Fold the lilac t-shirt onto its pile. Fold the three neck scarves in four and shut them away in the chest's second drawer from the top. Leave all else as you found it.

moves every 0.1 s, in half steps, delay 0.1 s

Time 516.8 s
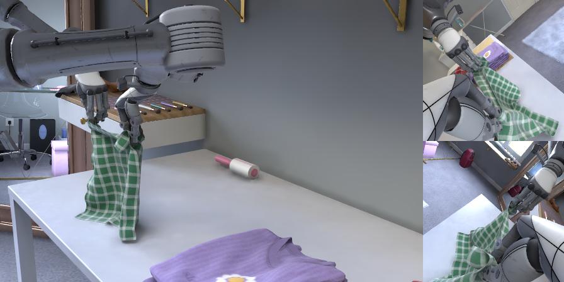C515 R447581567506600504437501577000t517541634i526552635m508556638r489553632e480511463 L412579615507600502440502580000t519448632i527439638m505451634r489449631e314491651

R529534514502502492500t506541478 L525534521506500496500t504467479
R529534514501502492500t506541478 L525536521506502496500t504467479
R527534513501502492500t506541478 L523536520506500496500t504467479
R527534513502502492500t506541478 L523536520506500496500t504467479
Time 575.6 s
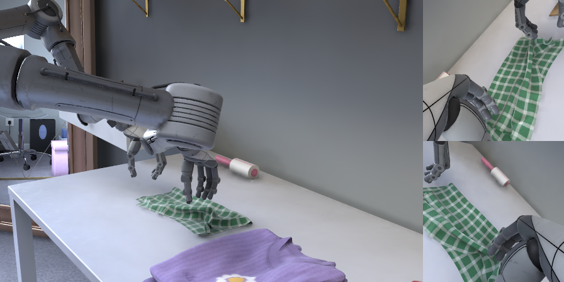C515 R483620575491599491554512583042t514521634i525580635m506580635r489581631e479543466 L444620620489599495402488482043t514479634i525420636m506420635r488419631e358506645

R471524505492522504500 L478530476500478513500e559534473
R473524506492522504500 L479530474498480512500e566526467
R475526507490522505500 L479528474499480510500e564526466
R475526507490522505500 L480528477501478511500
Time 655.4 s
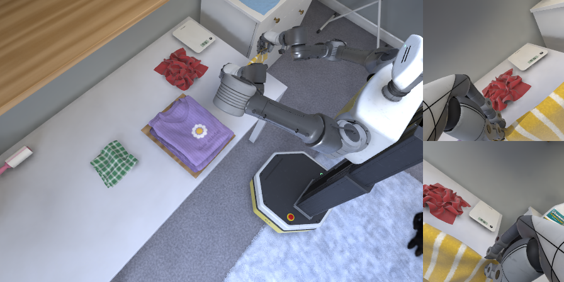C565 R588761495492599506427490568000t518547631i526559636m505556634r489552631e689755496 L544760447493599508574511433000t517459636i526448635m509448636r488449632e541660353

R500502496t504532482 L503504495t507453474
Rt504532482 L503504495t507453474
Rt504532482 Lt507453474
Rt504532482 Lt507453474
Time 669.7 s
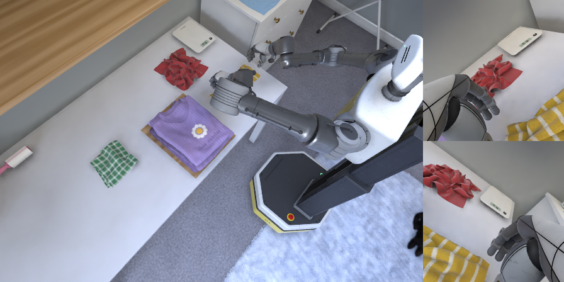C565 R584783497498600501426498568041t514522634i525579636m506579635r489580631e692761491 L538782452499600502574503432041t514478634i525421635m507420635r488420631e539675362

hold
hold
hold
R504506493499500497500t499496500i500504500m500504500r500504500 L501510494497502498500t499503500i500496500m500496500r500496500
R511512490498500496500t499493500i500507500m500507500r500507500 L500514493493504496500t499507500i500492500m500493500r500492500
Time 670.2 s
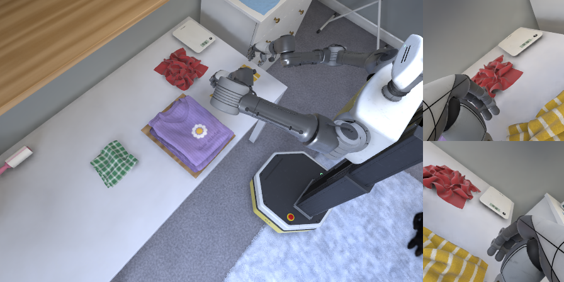C565 R584782496498600501426498568041t514522634i525579636m506579635r489580631e692760492 L538782452499600502574502432041t514478634i525421635m507420635r488420631e540674362

R516520486496500495500t498490500i500510500m500510500r500510500 L497520493492506495500t498510500i500490500m500490500r500490500
R519524484494498491500t498489500i500510500m500510500r500510500 L499526494490510494500t498511500i500489500m500490500r500489500e508534540
R522526480494498491500t499491500i500508500m500508500r500508500 L498528492488512493500t499509500i500492500m500492500r500492500e506540536
R522524480494500491500i500505500r500505500 L496528491488510493500e508536540
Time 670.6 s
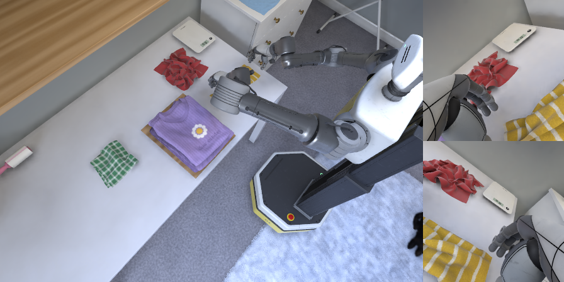C565 R587785494502600497426503567061t512512634i525590636m507590635r489591631e693761491 L538785452503600497570496429062t512488634i525410635m507410635r488409631e540675363

R521524482494500491500 L499530490488510493500e511534547
R522526483494498491500 L499530490488510493500e513532551
R522526483494498491500 L499530490488510493500e516530554
R522526483493500493500 L500530488488510493500e516534557
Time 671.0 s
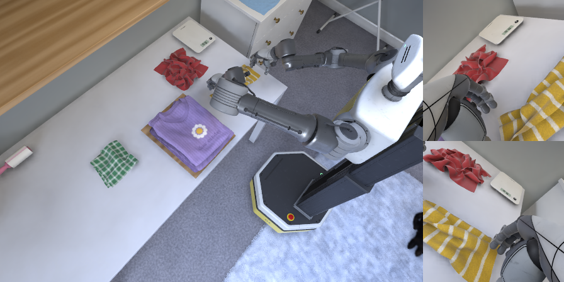C565 R592791491508599492426511567071t511507634i525595636m507594635r489595631e695763490 L537790451508599488563486424071t511493634i525406635m507406635r488405631e539677364

R522526480493500493500 L500530488488510493500e519534561
R522524480494498491500 L500528488488514493500e520532562
R521524482494498491500 L498526492489516495500e523532566
R521524482494498491500 L500524493490514496500e523536569
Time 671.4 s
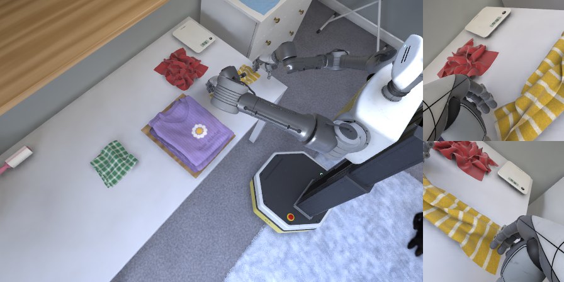C565 R597796487514598487427519566071t511507634i525595636m507594635r489595631e698765488 L536795450513597480555476420072t511493634i525406635m507406635r488405631e540679366

R518520486494498494500 L501520494492510497500e521538560
R514516490496500495500 L500514496496508500500e518542554
R509510494
R503504495
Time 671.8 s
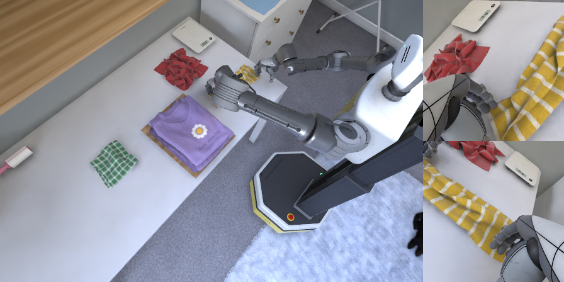C565 R601800484519597482428526564071t511507634i525595636m507594635r489595631e700766487 L535799450516595474548469418072t511493634i525406635m507406635r488405631e541681369

hold
hold
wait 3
L501500498500502504500
hold
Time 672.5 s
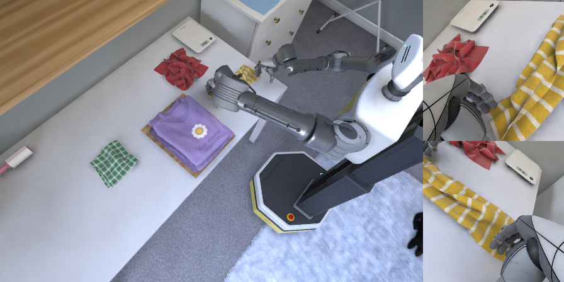C565 R601800484519597482428526564071t511507634i525595636m507594635r489595631e700766487 L535799450516595473548469418072t511493634i525406635m507406635r488405631e541681369

hold
hold
R502504497 L500504496
R502508497 L500508496e512550538
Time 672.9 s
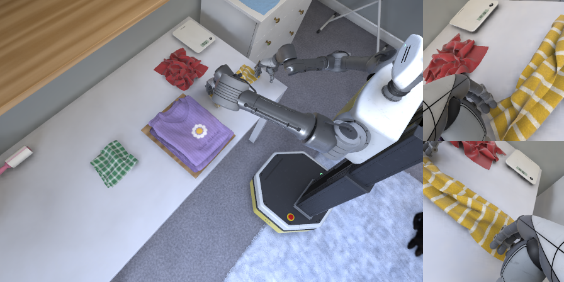C565 R601800484519597482428526564071t511507634i525595636m507594635r489595631e700766487 L535799450517595473548468418072t511493634i525406635m507406635r488405631e541681370

R501514498 L502512497e509560534
R499516497 L503516495e511556535
R499516497 L501518494e514552542
R502516497 L501516494
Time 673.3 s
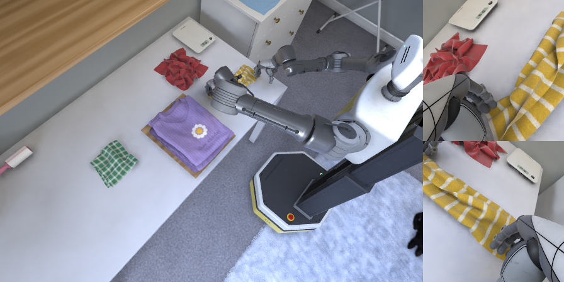C565 R600803484519597482428526564071t511507634i525595636m507594635r489595631e700767487 L535802450516595473548469418072t511493634i525406635m507406635r488405631e540685368

R502516497 L503518495
R501516498 L503516495
R501514498 L503514495
R502512497 L503510495
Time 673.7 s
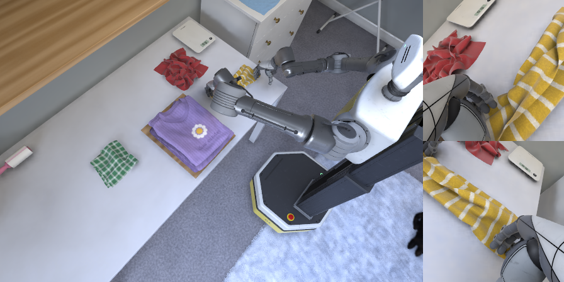C565 R600806485519597482428526564071t511507634i525595636m507594635r489595631e701768486 L535805450516595473548469418072t511493634i525406635m507406635r488405631e540688369

L501506494
hold
Li501499501
hold
Lm499499501
R506506494 L499508497i500498500m500499500
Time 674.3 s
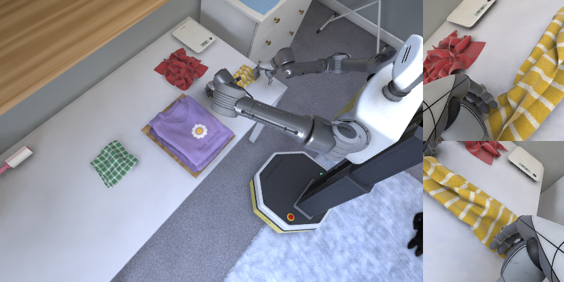C565 R600806485518597483428525564071t511507634i525594636m507594635r489595631e701768485 L535805450516595474548469418071t511493634i525406636m507406635r488405631e540689368

R509506489m500501501 L496508500
R515506483 L492506502
R520506479 L487506506499500506500i500495499
R520506479 L484504507
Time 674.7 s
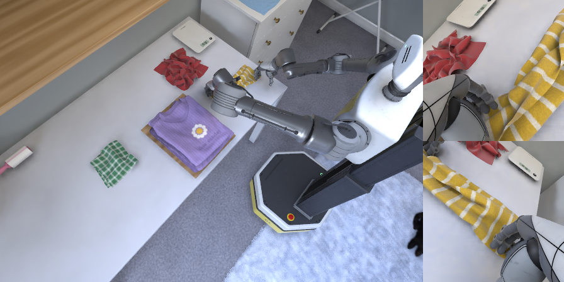C565 R602806483518597483428525565072t511507634i525595636m507595635r489595631e702769485 L534805451517595474547469418070t511493634i525408636m507406635r488405631e540689369

R520506479 L487504506500500504500i500493500
R520506479 L491504506i500494500
R520506479m500499500 L492504505500498504500
R520506479 L495504504i500494500m499498501
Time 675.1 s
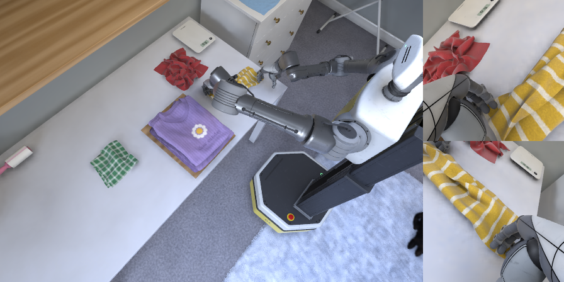C565 R606806479518597483428525564072t511507634i525595636m507595636r489595631e705770483 L531805453517595474548469418071t511493634i525407635m507406635r488405631e541689371

R520506479 L497506505501496503500
R520506479i500499500 L500506504i500494500
R520506479i500499499 L501506503499496502500
R520506479m500501500e481494507 L503508502m500498500
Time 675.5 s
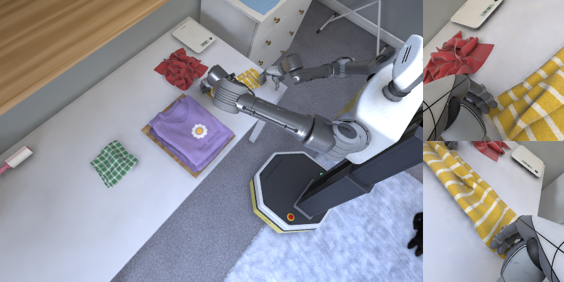C565 R609806475518597483428525564072t511507634i525595636m507594635r489595631e708772482 L528805456517595474548469418072t511493634i525406636m506406636r488405631e542689373

R520506479 L508508503497496501500i500494499
R517506485i500501501 L512508500
R511506486 L517510499
R506506490
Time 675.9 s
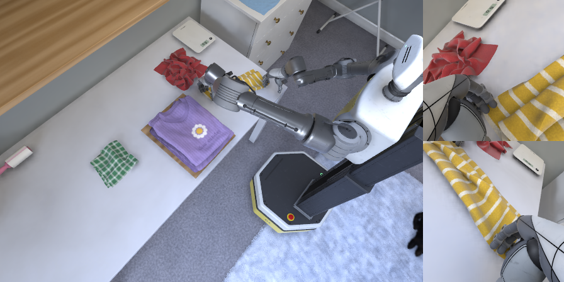C565 R613806472518597483428525565072t511507634i525595635m507595635r489595631e711772481 L525805457517595474548469418072t511493634i525405635m506405635r488405631e543690375

Ri500499500 Lm501498500
hold
Li499496500
hold
L526508493498494499500
R507506493
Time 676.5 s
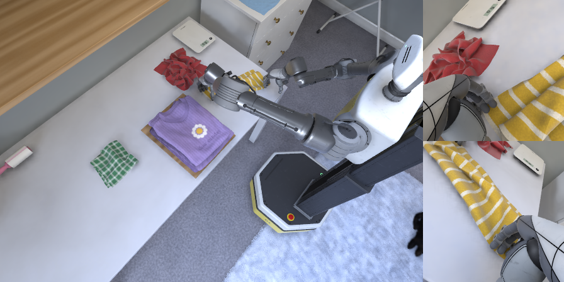C565 R614806471518597483428525564072t511507634i525595635m507595635r489595631e711772481 L524805458516595474548469418073t511493634i525405635m507405635r488405631e543690375

R509506489m499500500 L525510494
R515506483 L523510498497494498500i500496501m499499501
R520506479 L524510499498494496500
R521506478m500499500 L529512499i500496500
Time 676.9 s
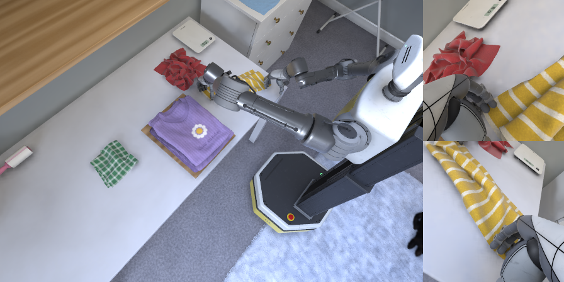C565 R615806470518597483428525564072t511507634i525595635m506595635r489595631e713773480 L523805458517595474548469418073t511493634i525405635m507405635r488405631e543690376

R521506478 L532514498496494495500m500499500
R521506478 L532516498i500493499m500499500
R521506478 L537516497497494493500t500493500i500499500m500502500r500503500
R522506476 L541516495t501487499i500504500m500504499r500504500
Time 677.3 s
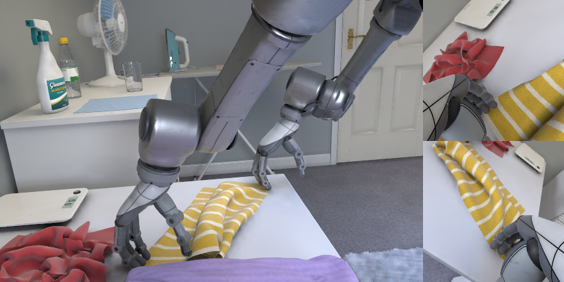C517 R538590457525597500403525497071t511507634i525595635m506595635r489595631e599558532 L470589384530595492591469474072t511493634i525406636m506405636r488405631e544476340

R532506498 L534516528502496491500t500501500i500499500m500499500r500499500
R531506498 L535516530502498491500
R531506498 L537516532i500494499
R526506497 L542516535i500493499
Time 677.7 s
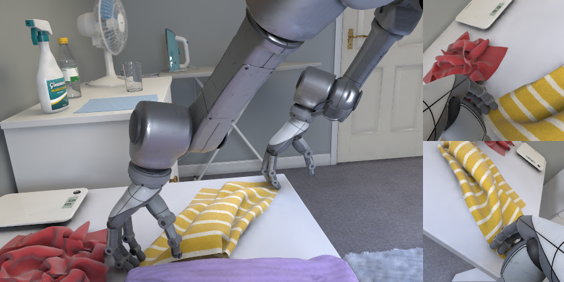C517 R544590457525597500403525497071t511507634i525595635m506595635r489595631e603560533 L467590384531595493591469474066t512490634i525410636m506407635r488406631e544478342

R522506498m501500501 L544516536i500493499m500497500
L549518539504500491500i500494500
R508506498 Lm500497500
L556518539
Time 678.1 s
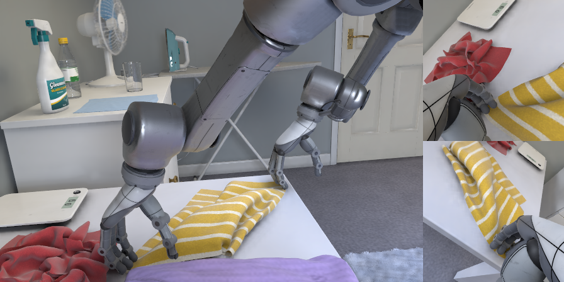C517 R547590456525597500403525497071t511507634i525595635m507595636r489595631e605560533 L464589383530595493591469474071t511493634i525406635m506406635r488405631e544479343

hold
Rm500501500 L558518541m500498500
hold
L558518541502498491500
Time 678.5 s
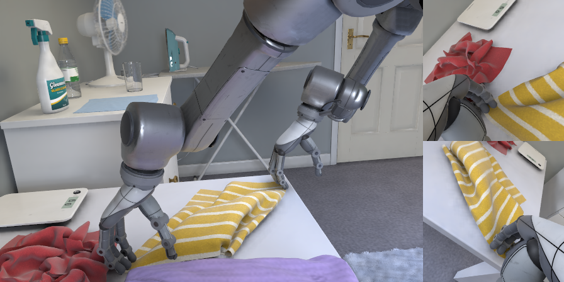C517 R547590456525597500403525497071t511507634i525595635m507595635r489595631e605560533 L464589383530595493591469474072t511493634i525405635m506405635r488405631e544479343

R504500499 L558512541
R502488500m499501500 L557500539m500499501
R500470498e448484489 L557484537m500501500
R500454498e439482487 L554464534502500493500i500502500e492524533
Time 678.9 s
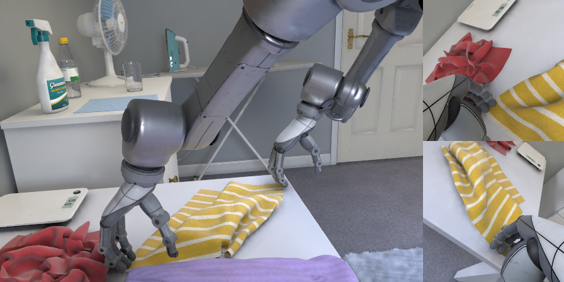C517 R547588456526597500403526497072t511507634i525595635m506595635r489595631e604560533 L465588383531595492591468474074t511493634i525402635m506403636r488405631e544478342

R489452499m500499500 L560458532501500496500i500503501e491514529
R470464497502502500500e448488484 L570468530501496496500i500503500m500501500e495516520
R453478495502506500500e431482472 L577482526503492495500e495520514
R445488494502506500500 L580490521501490498500e496522509
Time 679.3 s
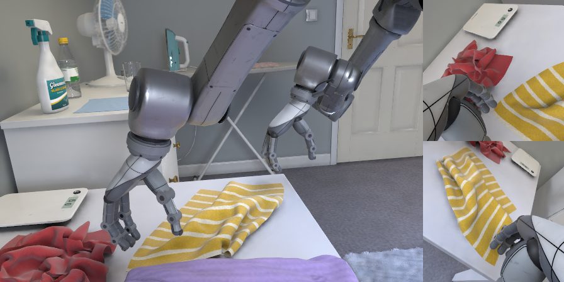C517 R542578456526597499403526498071t511507634i525595635m506595635r489595631e598558531 L469577383529595491592470474072t511493634i525405635m506405635r488405631e545467339

R443488496500506500500 L572488517500492502500e494520510
R443486496500508502500 L565484512499494504500e496518507
R445488495500508502500 L565484510499496504500e494516510
R445490495500508502500 L567488510499500504500e492520510
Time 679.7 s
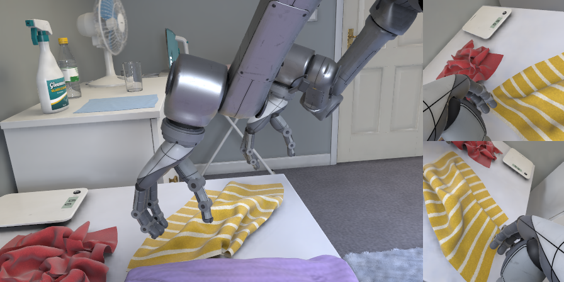C517 R529575456526596498404526504071t511507634i525595635m506595635r489595631e588555527 L482574385528596493593471476072t511493634i525405635m506405635r488405631e549460332

R443496494500508500500 L564494508499500502500e491522513
R444508492502510500500 L561504503499498502500e489528513
R444516492502512500500 L561510503e487526516
R444520492500512500500 L563512505498504500500
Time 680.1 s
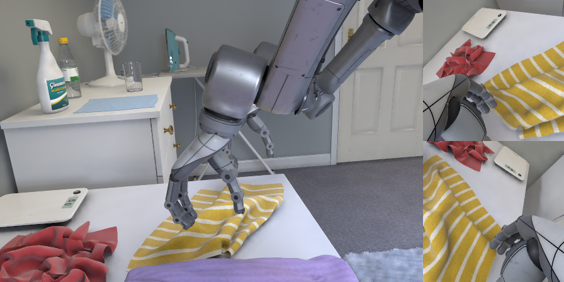C517 R515575454527596497404527511071t511507634i525595635m506595635r489595631e580552522 L495572387527596495594473479072t511493634i525405635m506405635r488405631e552459325

R447520493500512500500 L565512504
R447520493500512500500 L567514504500500498500
R450518492500510500500 L560514501500500498500
R463514493500508500500 L548514502
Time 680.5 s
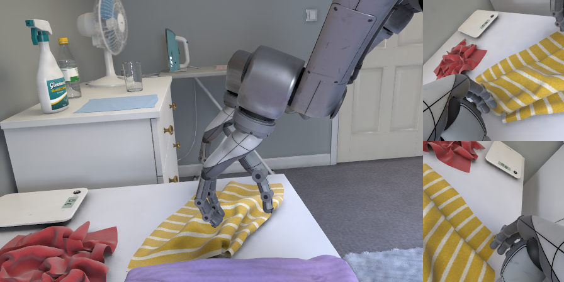C517 R502579453529596494406529519071t511507634i525595635m506595635r489595631e574550517 L507573388525597495594475477072t511493634i525405635m506405635r488405631e555462319

R476510496500506500500 L535512501
Le479510532
L510504499
L508504500498500500500
